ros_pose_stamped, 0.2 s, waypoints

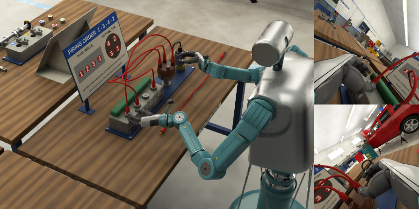R 645 -191 973, 93 34 -14, 34 -94 -1, 28, tips 16 25 124, 23 68 126, 7 68 125. L 662 246 917, 96 -26 -12, -26 -97 0, 28, tips 16 -25 125, 24 -68 125, 7 -68 125. Base. Camera -290 1657 2339, 39 -67 -63, -87 -50 -1
right_pose: {position: {x: 0.6448, y: -0.1908, z: 0.9730}, orientation: {x: -0.745, y: -0.128, z: -0.643, w: 0.119}}
right_gripper: {position: 0.0278}
right_thumb: {thumb_x: 0.0157, thumb_y: 0.0254, thumb_z: 0.1244}
right_index: {index_x: 0.0235, index_y: 0.0684, index_z: 0.1260}
right_middle: {middle_x: 0.0072, middle_y: 0.0680, middle_z: 0.1255}
left_pose: {position: {x: 0.6616, y: 0.2463, z: 0.9166}, orientation: {x: 0.742, y: -0.096, z: 0.658, w: 0.087}}
left_gripper: {position: 0.0277}
left_thumb: {thumb_x: 0.0161, thumb_y: -0.0250, thumb_z: 0.1246}
left_index: {index_x: 0.0242, index_y: -0.0678, index_z: 0.1255}
left_middle: {middle_x: 0.0069, middle_y: -0.0676, middle_z: 0.1254}
base: {forward: 0.0000, left: 0.0000, turn_left: 0.000}

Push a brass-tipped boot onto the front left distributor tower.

right_pose: {position: {x: 0.6152, y: -0.2043, z: 0.9805}, orientation: {x: -0.788, y: -0.165, z: -0.580, w: 0.121}}
right_gripper: {position: 0.0277}
right_thumb: {thumb_x: 0.0151, thumb_y: 0.0250, thumb_z: 0.1244}
right_index: {index_x: 0.0235, index_y: 0.0682, index_z: 0.1250}
right_middle: {middle_x: 0.0071, middle_y: 0.0678, middle_z: 0.1257}
left_pose: {position: {x: 0.6249, y: 0.2472, z: 0.9259}, orientation: {x: 0.775, y: -0.105, z: 0.617, w: 0.089}}
left_gripper: {position: 0.0275}
left_thumb: {thumb_x: 0.0151, thumb_y: -0.0260, thumb_z: 0.1246}
left_index: {index_x: 0.0242, index_y: -0.0679, index_z: 0.1255}
left_middle: {middle_x: 0.0062, middle_y: -0.0683, middle_z: 0.1253}
